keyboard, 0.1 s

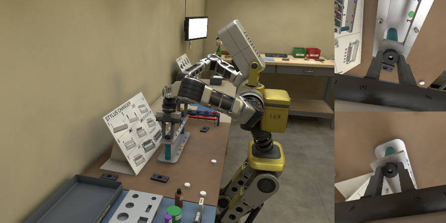R 87 572 1492, 0 100 -1, 92 0 -40, 29. L 3 570 1190, -5 98 -17, 96 0 -27, 29. Base. Camera 707, 0 35 94, 100 0 0

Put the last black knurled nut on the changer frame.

R> z10 L> z13
